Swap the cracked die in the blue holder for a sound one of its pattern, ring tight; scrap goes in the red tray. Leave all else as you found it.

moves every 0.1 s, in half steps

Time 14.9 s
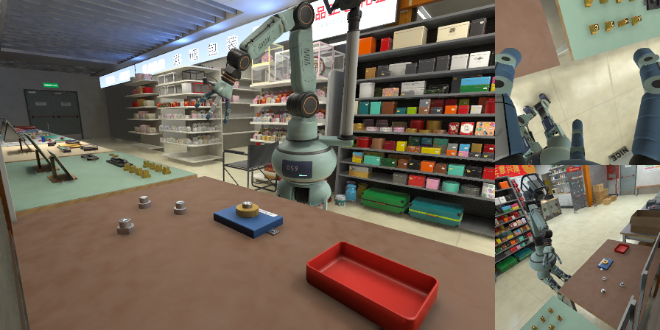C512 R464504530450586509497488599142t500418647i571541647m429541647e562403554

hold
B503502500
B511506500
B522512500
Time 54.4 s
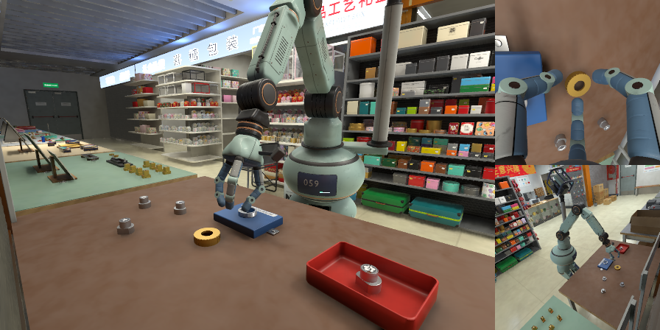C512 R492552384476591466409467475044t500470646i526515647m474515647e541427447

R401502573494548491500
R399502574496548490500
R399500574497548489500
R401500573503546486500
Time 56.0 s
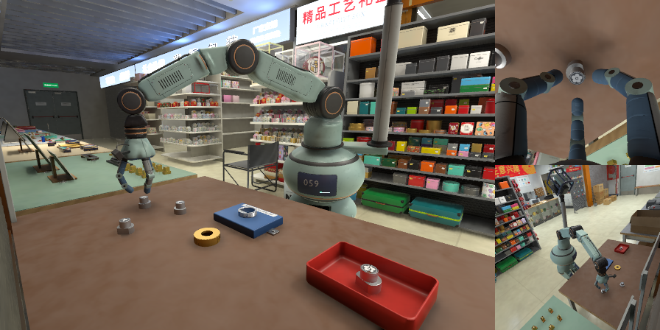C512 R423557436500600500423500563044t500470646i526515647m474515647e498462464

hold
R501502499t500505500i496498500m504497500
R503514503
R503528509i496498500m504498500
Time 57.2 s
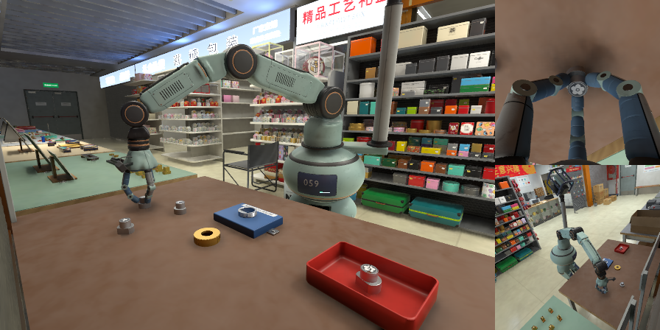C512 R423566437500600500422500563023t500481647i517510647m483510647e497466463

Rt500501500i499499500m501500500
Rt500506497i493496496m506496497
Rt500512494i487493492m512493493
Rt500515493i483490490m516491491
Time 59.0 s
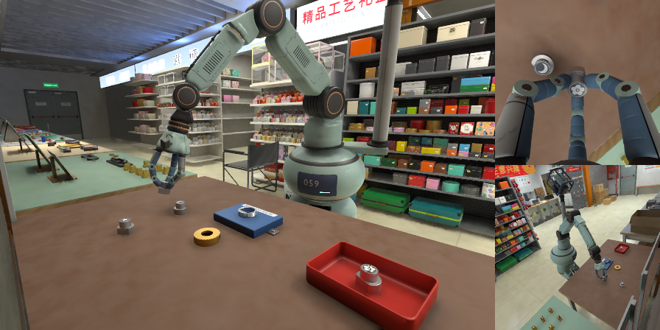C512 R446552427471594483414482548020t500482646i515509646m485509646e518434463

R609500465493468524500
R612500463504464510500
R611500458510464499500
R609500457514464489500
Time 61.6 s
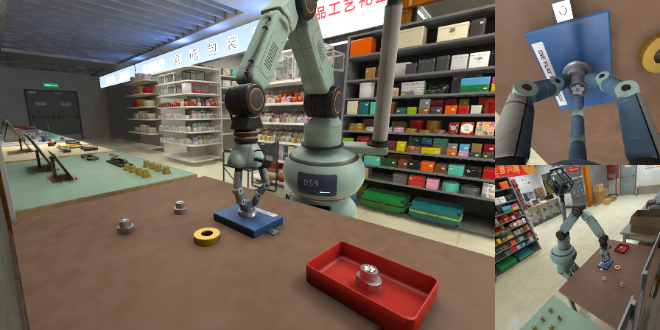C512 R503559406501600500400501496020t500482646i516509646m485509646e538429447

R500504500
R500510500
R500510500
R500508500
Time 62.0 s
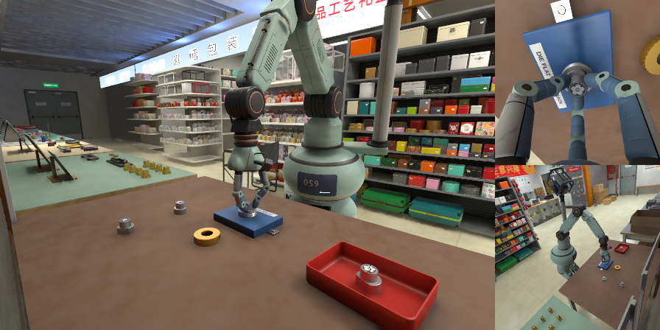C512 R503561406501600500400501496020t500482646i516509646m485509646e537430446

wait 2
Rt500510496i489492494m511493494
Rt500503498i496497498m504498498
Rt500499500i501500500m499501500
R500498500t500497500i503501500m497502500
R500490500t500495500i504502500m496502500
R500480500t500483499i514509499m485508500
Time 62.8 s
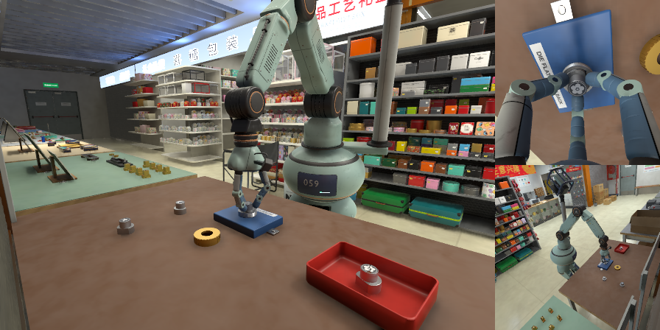C512 R503560406501600500400501496026t500478647i519510647m482510646e538430447

R500470500t500476500i521513500m479512501
R497466497500494500500t500481500i517510500
R480474480500468500500i510506500
R462488462500438500500
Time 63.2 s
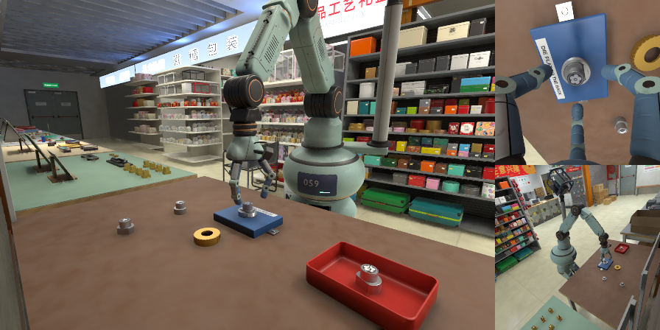C512 R501554404501600499401501486071t500455647i538522647m463521647e539428449

R456498456500416500500
R459500459500406500500
R462500462499402501500
R465500464499402501500
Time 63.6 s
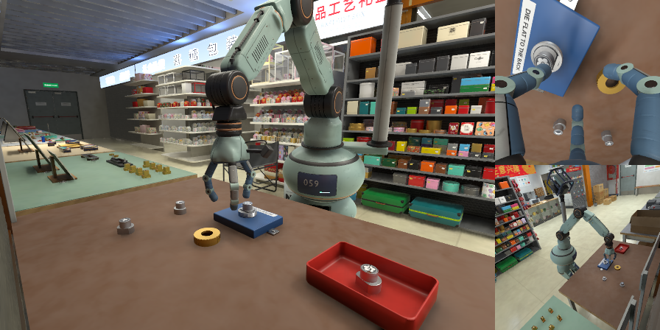C512 R492553395501600500431500428074t500455647i539522646m462522647e535434444

R465502464499402501500
R463504463497400500500
R463510463500402500500
R463520463500406500500
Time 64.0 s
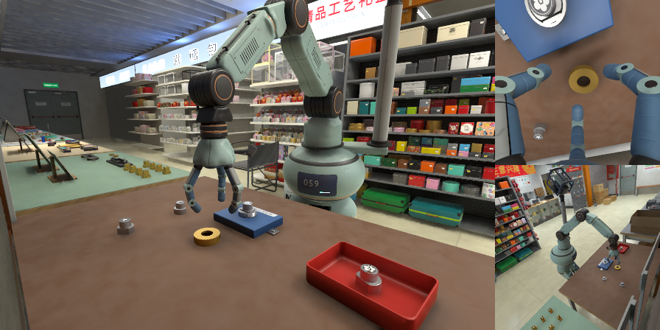C512 R484554387500600500498500400074t500455647i539522646m462522647e530441440

R472534472499428501500
R480544483499454501500
R492530491499476501500
R497510497
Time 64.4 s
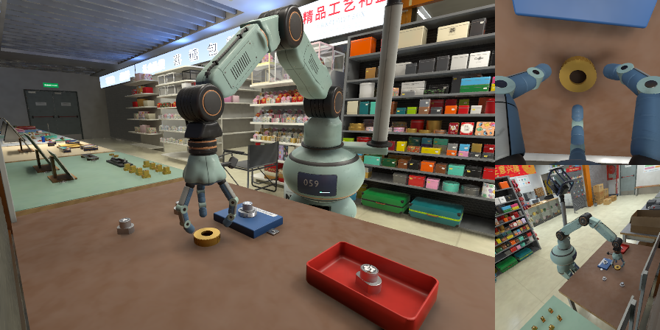C512 R480562383500600500536500407074t500455647i539522646m462522647e527450436

hold
hold
hold
R500514500t500505500i496498500m503498500
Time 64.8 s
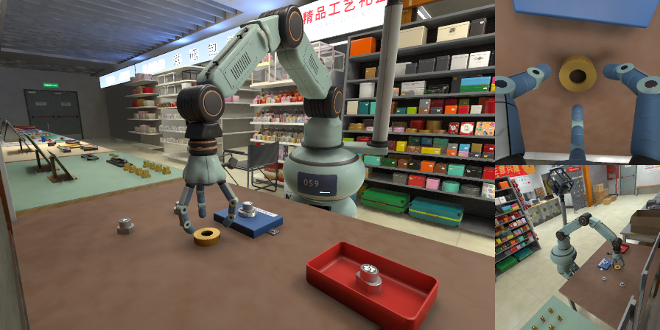C512 R480562383500600500536500407074t500455647i539522646m462522647e527450436

R501528499t500508499i490494499m511494498
R501534499t500504500i497498500m503498500
R500530500t500510498i488493497m512493497
R501522501t500499501i502501501m497502501
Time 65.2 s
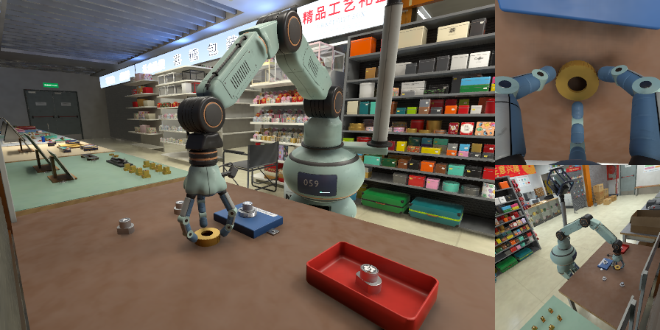C512 R480568383500600500536500407058t500462646i532518646m469518646e526453435

R500514500t500504501i497498501m499500501
Rt500505499i493496499m507496498
Rt500521493i475486489m526485489
Rt500532486i463479477m539478477
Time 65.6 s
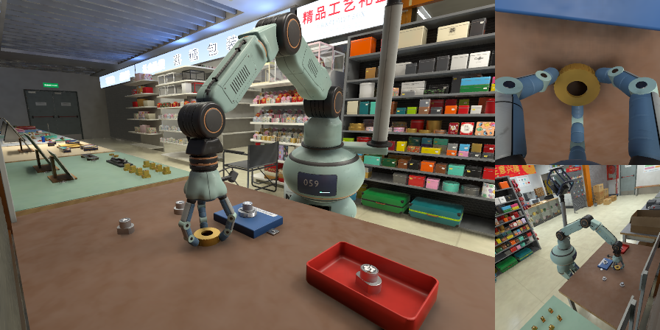C512 R480570383500600500536500407052t500466646i529517646m470517646e525455434

Rt500533484i461478475m540477475
Rt500532485i463478477m538477476
Rt500530486i464479478m537477477
Rt500529487i465479479m536477478
hold
R500498500m536478479
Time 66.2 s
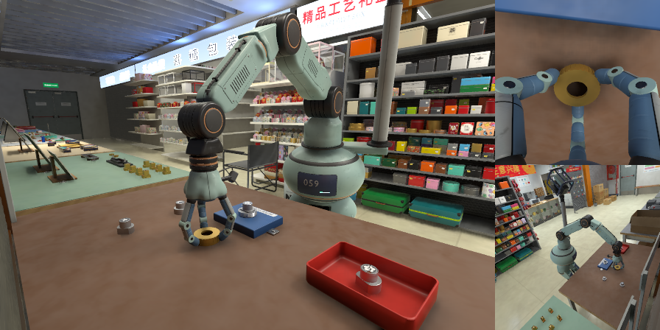C512 R480570383500600500536500407050t500467646i528516645m471517646e525455434

R500490500i465480480
R500478500m535478479
R501462501
R503450503500496500500
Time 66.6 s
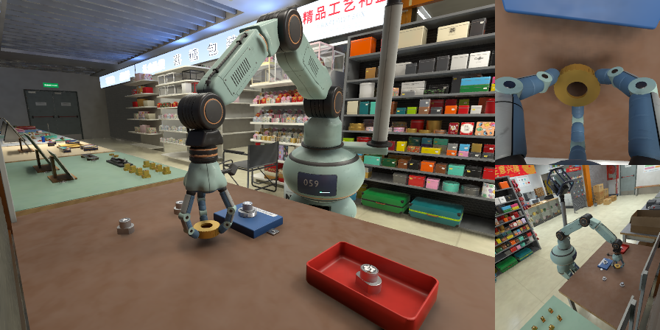C512 R480564383500600500536500407050t500467646i528516645m471517646e526452436

R510442510500474500500
R518442519500450500500
R529458530501426499500
R537476537501410499500
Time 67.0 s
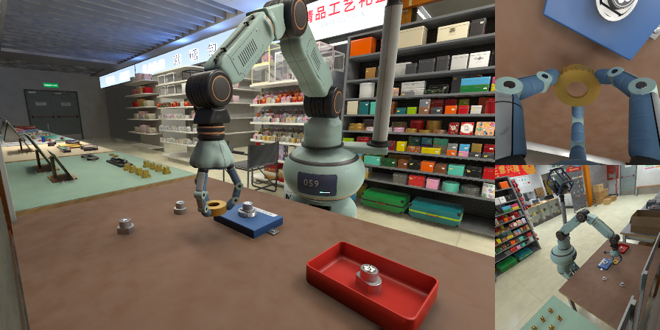C512 R485554388500600500572500431050t500467646i528516645m471517646e530442440

R537490537500404500500
R535496536500404500500
R535498536500402500500
R535498536500402500500
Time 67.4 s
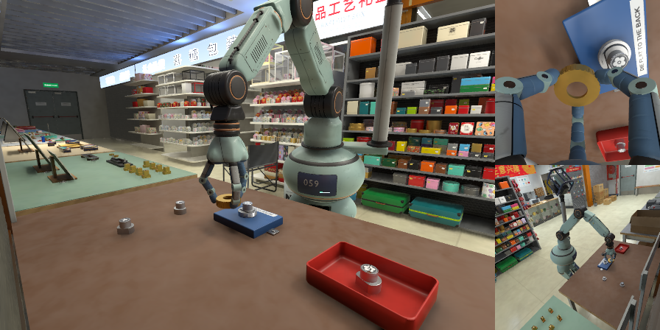C512 R493553395500600499600500496050t500467646i528516645m471517646e535434444

R538500538501402499500
R541502541501408499500
R539506540500426500500t500528488i466479480m535477479
R535508536500448500500
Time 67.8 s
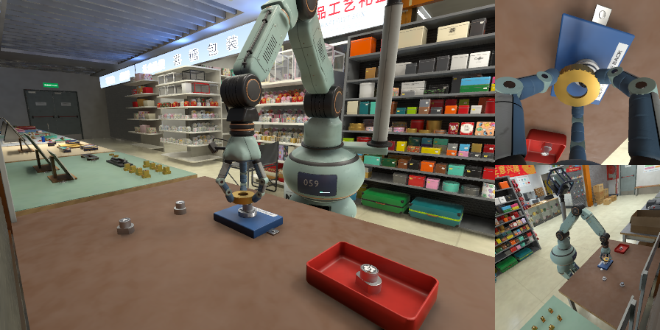C512 R501555404500600500584500554050t500467646i528516645m471517646e539428448

R521506521501472499500
R507502507
hold
hold
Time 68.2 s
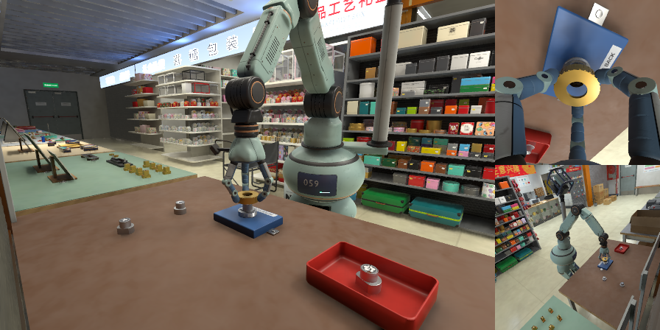C512 R503555406500600500580499560050t500466646i528516645m471517646e540427449

R500508500
R500516500
R500520500
R500518500499500501500
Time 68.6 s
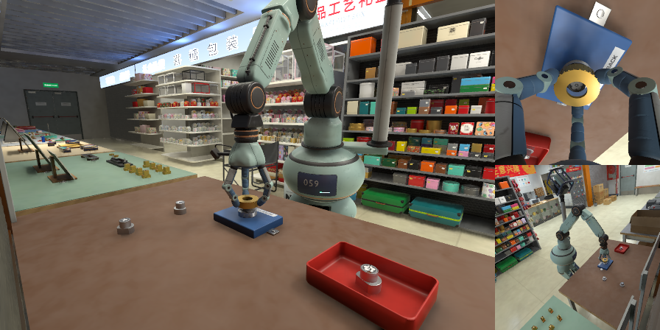C512 R503559406500600500580500560050t500466646i528516645m471517646e538429447

R500516500
R500512500
R500510500
R500510500
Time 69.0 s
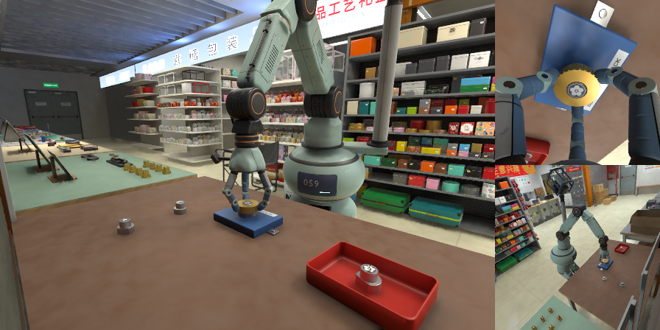C512 R503562406500600500580500560050t500466646i528516645m471517646e538430446

R500508500
R500506500
hold
hold
R500504500501530499500
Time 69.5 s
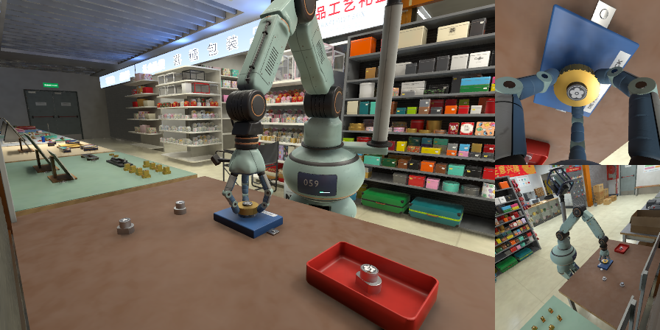C512 R503562406500600500580501560050t500466646i528516645m471517645e537431446

R500504500501562499500
R501502501500588500500
R500502500500602500500
R500504500501610499500
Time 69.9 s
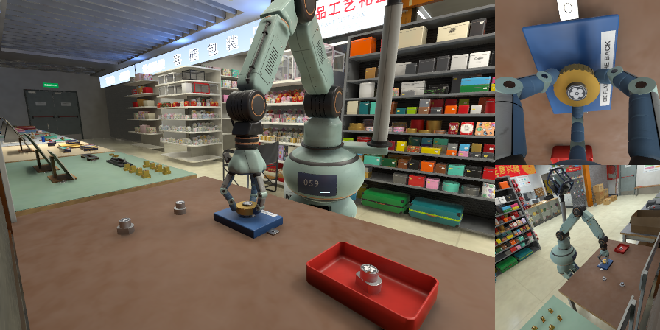C512 R503562406500600499600500505050t500466646i528516645m471517646e537431446

R500502500501612499500
R500502500500612500500
R500504500500612500500
R499502501501612499500
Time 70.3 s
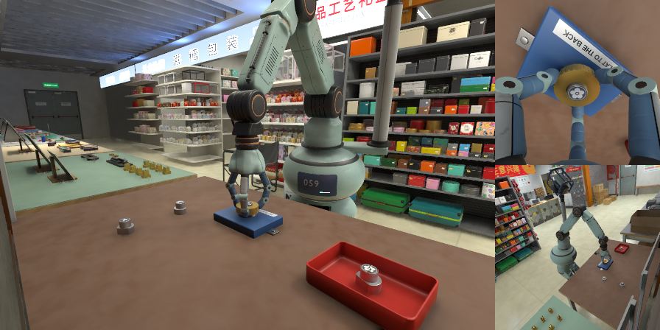C512 R503563406500600499571500430050t500467646i528516645m471517645e537431446

R499502501501612499500
R500502503500610500500
R500502503500612500500
R500502503501612499500i467479480m534476479
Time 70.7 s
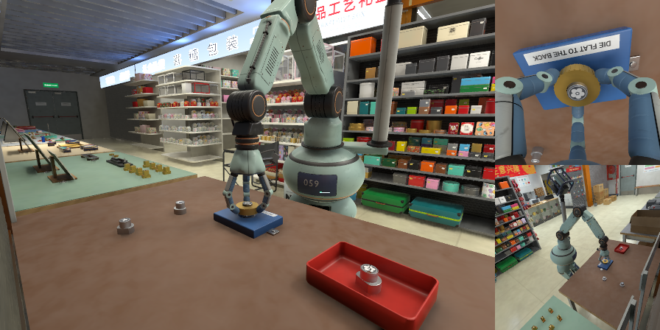C512 R503563405499600500496500400050t500467646i528516645m471517646e537431446

R500502503501612499500
R500502503500610500500
R500502503500610500500
R500502503500610500500
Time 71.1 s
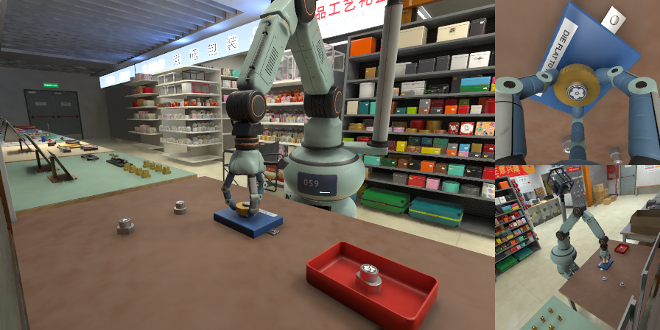C512 R503563405500600500424500435050t500467646i528516645m471517645e537431445

R500502503500612500500
R501502504500610500500
R501502504500610500500
R503502503500612500500
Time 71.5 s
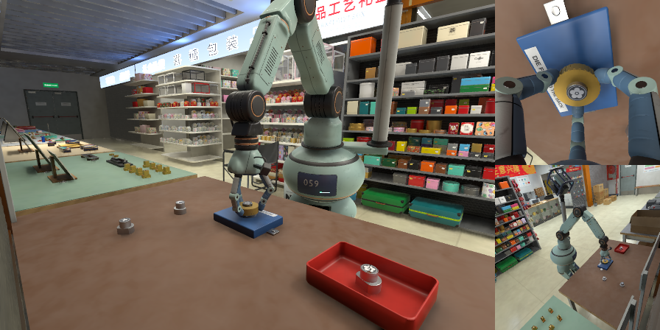C512 R503563405500600500401500512050t500466646i529516645m472517645e537431445

R503502503500610500500
R501502501500610500500
R501502501500612500500
R501502501500612500500
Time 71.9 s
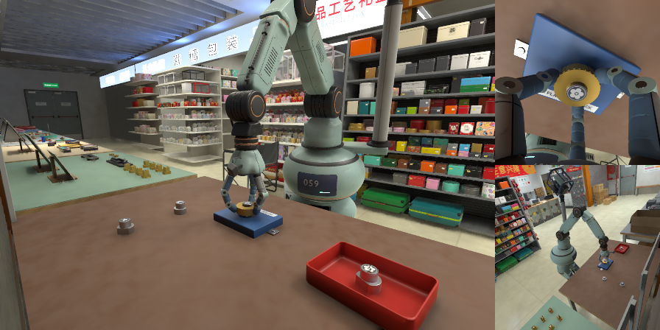C512 R503563406500600499442500582050t500466646i529515645m471517645e537431446

R501502501501610499500
R501502501501610499500
R501504501501606501500t500522492i473484487m527481486
R503504500501590501500t500508498i490494497m510493497
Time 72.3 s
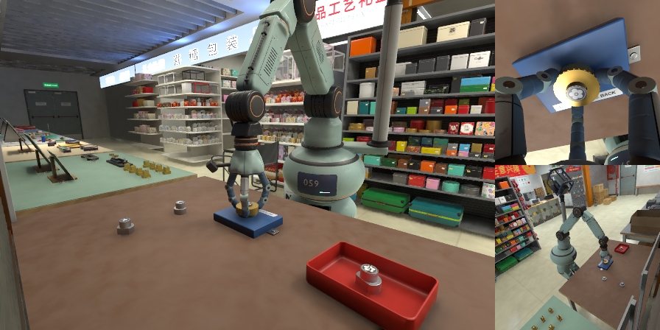C512 R503563406500600500519500598050t500466646i528515645m471517645e537431445

R503502500500566500500t500499500i501500500m499501500
R500504500500538500500t500497500i502502500m497502500
R500504500t500497500i503502500m496502500
Ri502502500
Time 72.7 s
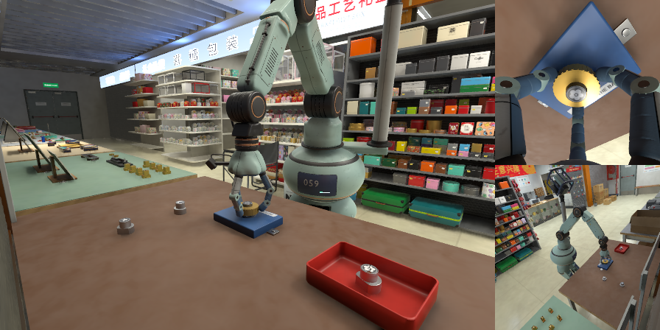C512 R503563406500600500549501587057t500462646i531517646m469519646e537431445

hold
R500498500500494500500t500499500i502502500m498501500
R500496500500470500500t500499501i502502501m498501501
R500494500500440500500t500498501i502502501
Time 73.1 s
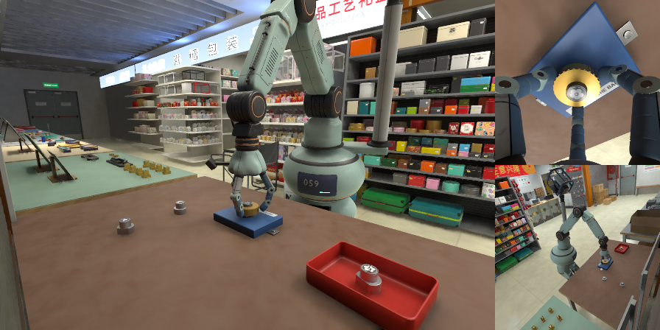C512 R503563406500600500541500591062t500461646i534519646m466520646e537431445

R500496500500414500500
R500498500500398500500
R500500500500392500500
R500500500500390500500
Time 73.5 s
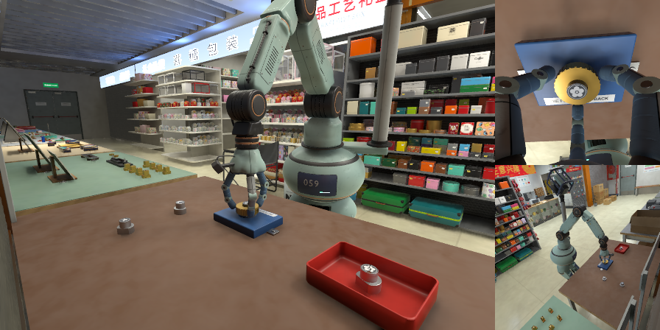C512 R503562406500600500471500596064t500460647i535520647m465521647e537431446

R500500500500388500500
R500500500500390500500
R500500500500390500500
R500500500500390500500
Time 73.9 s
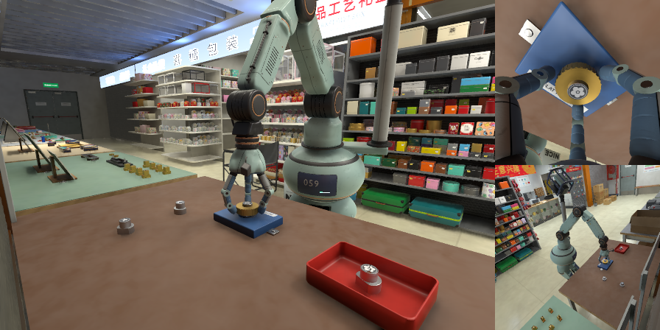C512 R503562406499600500410500543064t500460647i535520647m465521647e537431446

R500500500501390499500
R500500500501388499500
R500500500499390499500
R500500500499390499500
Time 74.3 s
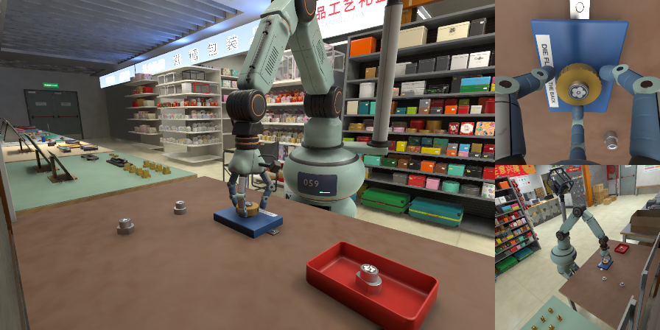C512 R503562406500600500407500463064t500460647i535520647m465521647e537431446

R500500500500390500500
R500500500500388500500
R500500500500390500500
R500500500500390500500
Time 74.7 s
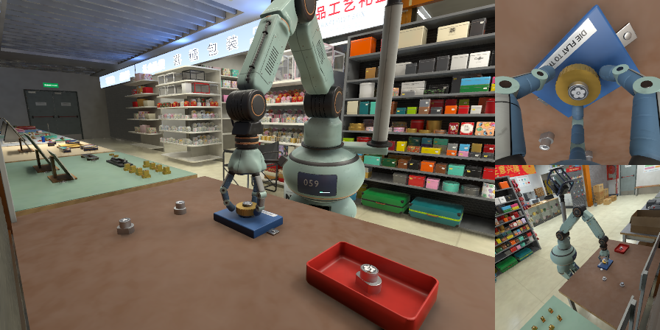C512 R503562406500600500465500406064t500460647i535520647m465521647e537431446

R500500500500392500500
R500500500500390500500
R500500500500390500500
R500500500500390500500
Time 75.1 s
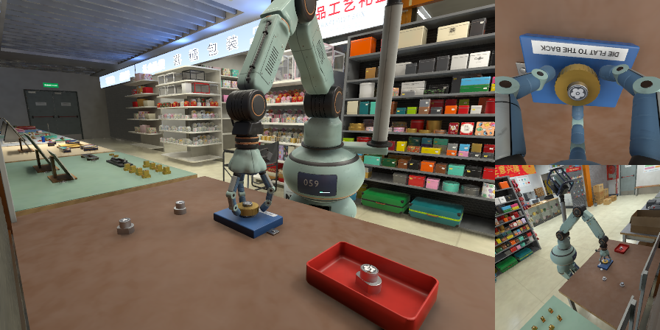C512 R503562406500600500544500410064t500460647i535520647m465521647e537431446

R500500500500388500500
R500500500500388500500
R500502500500390500500
R500502500499390499500
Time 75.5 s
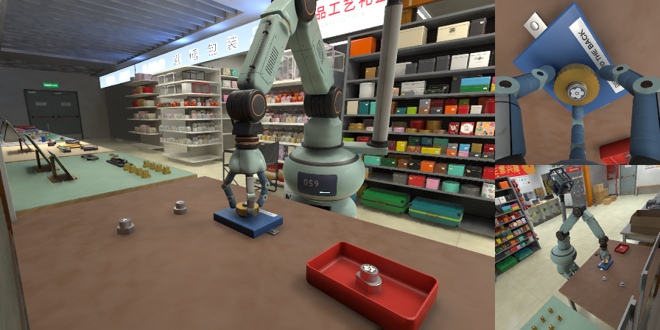C512 R503562406500600500596500472064t500460647i535520647m465521647e537431446

R500500500499390499500
R500498500500394500500t500505500i496498500m504497500
R500500500500410500500
R500500500500434500500t500505500i496498500m504497500
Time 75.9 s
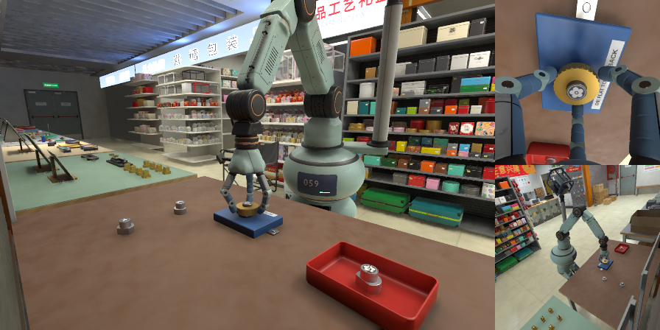C512 R503562406500600500589500546058t500463647i532518647m468519647e537431446

R500500500500464500500t500500499i496498500m504497500
R500500500i496498500m504498500
R500500500500498500500t500514496i484491494m516492494
Rt500528490i470482484m531483484
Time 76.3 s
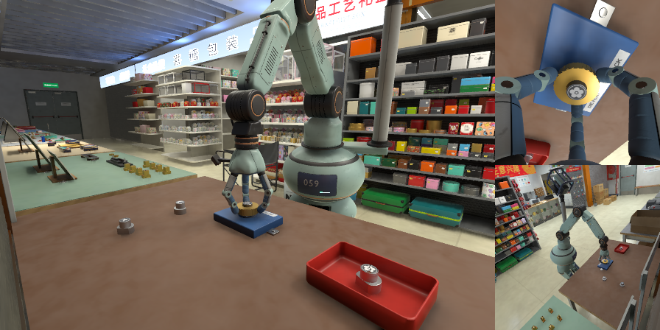C512 R503562406500600500580500560053t500464646i529517647m470516647e537431446

Rt500536483i460477472m541477472
R500500500500506500500t500533485i462478476m539479475
R501500501500530500500t500530487i464479479m537480478
R501498501500560500500t500529488i465480480m535480480
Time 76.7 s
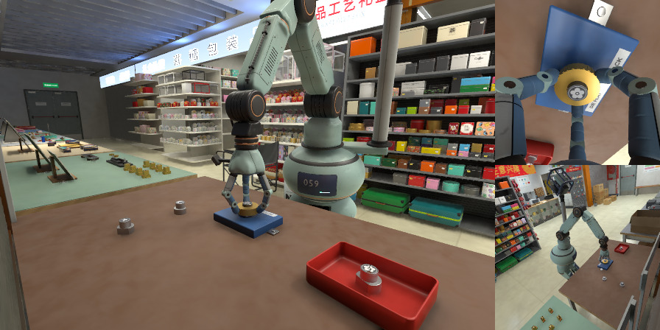C512 R503563406500600500585500552050t500467646i529516646m471516646e537431446

R501498501500586500500t500528488i466481481m534481480
R501498501500602500500
R501498501500610500500
R501500501501612499500t500527489i467482482m534481481
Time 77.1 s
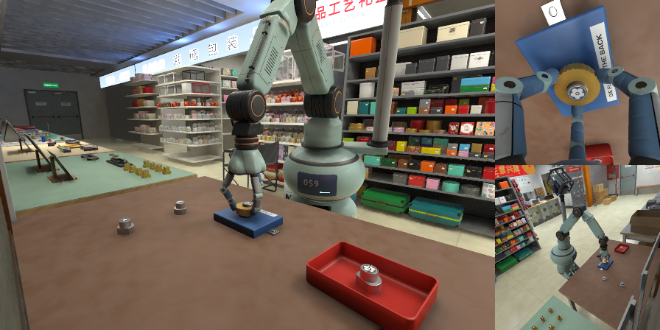C512 R503563406500600499599500483050t500467646i529517646m471516646e537431446

R501498501501612499500
R501498501501612501500
R501500501501610501500m533482482
R501498501500612500500
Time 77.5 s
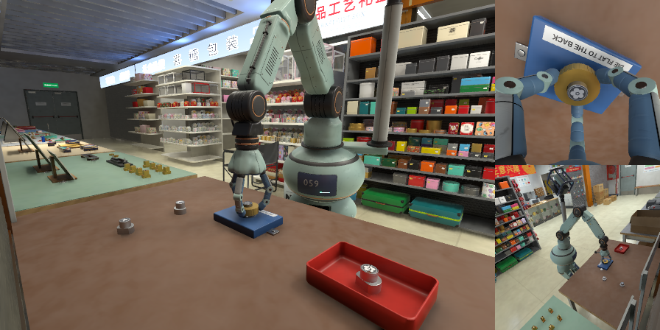C512 R503563406499600500554500416050t500467646i528517646m471516646e537431445

R500498503500610500500
R501498501500610500500
R501498501500612500500t500526490i468482483
R501498501500612500500
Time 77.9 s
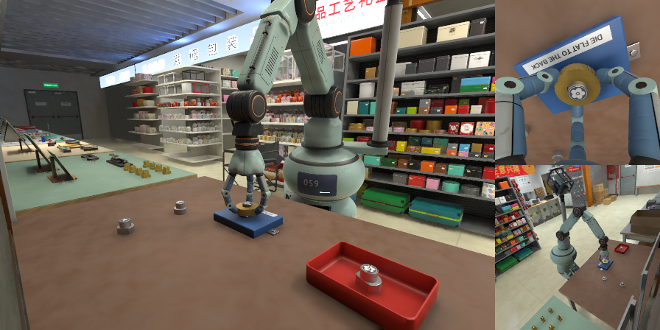C512 R503563406499600500475500403050t500467646i529517646m471517646e537431445

R501498501501610499500t500525490i468483483m532482483
R501498501500610500500
R501498501500612500500
R501498501500612500500t500524490i469483484m531483484
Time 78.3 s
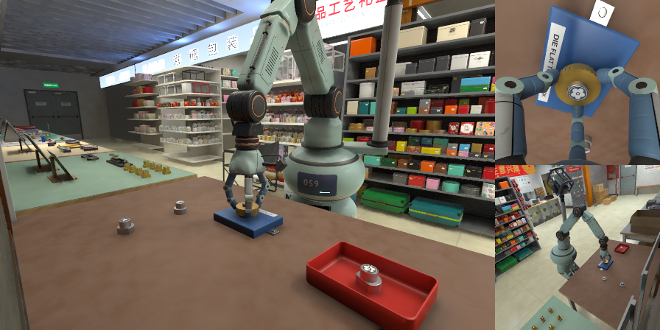C512 R503563406500600500412500452051t500467646i529518646m471517646e537431445

R500498500500612500500
R500498500500612500500
R501498501500612500500
R501498501500610500500
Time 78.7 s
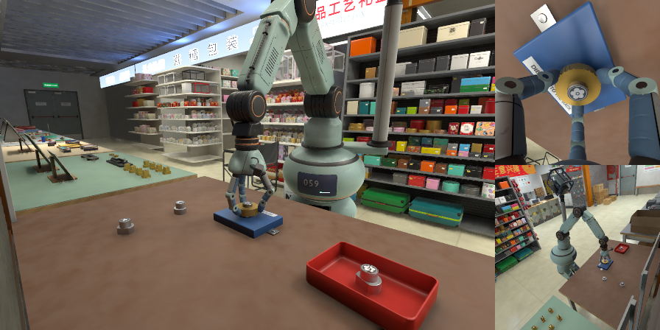C512 R503563406500600500406500533051t500467646i529517646m471517646e537431445

R500498503500610500500
R500498503500610500500i468484484m532482483
R501498501500610500500i467484483
R501498501500610500500
